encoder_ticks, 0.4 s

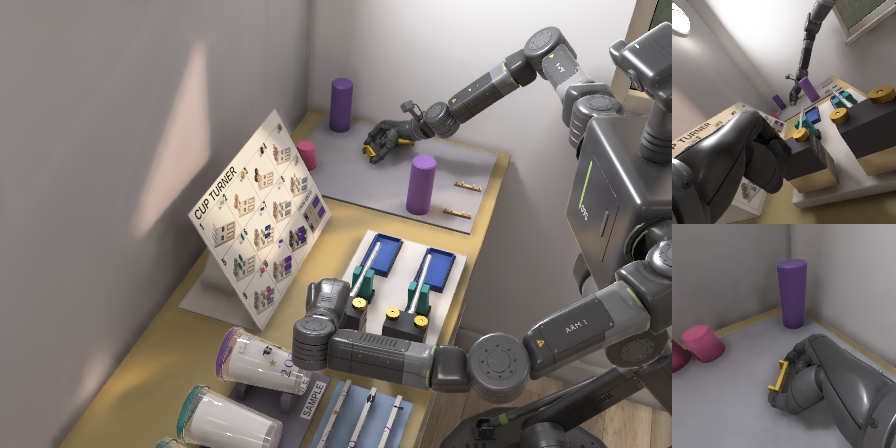R joints 86 92 -126 90 -3 -22 167, 409 -636 823, 61 21 -76, 32 -95 0, 29, tips 16 15 124, 14 74 125, 6 44 66, -10 40 59, -21 40 54. L joints 68 18 -64 43 132 -83 -91, 536 35 917, -16 -52 -84, 18 82 -55, 0, tips 21 -44 80, 17 -51 125, 6 -43 75, -10 -40 67, -22 -39 60. Torso joints 299. Base. Camera 669 1136 2029, -8 -77 -63, -100 6 6
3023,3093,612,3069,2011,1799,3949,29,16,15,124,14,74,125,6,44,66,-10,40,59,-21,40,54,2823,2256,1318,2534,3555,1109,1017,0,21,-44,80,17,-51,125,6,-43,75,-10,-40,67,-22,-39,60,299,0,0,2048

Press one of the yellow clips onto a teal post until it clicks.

2996,3120,739,3105,2324,1737,3548,15,15,21,124,15,69,125,6,44,67,-10,42,59,-21,41,53,2815,2251,1312,2525,3547,1113,1010,0,21,-44,80,17,-52,125,6,-43,75,-10,-40,67,-23,-39,61,299,0,0,2048
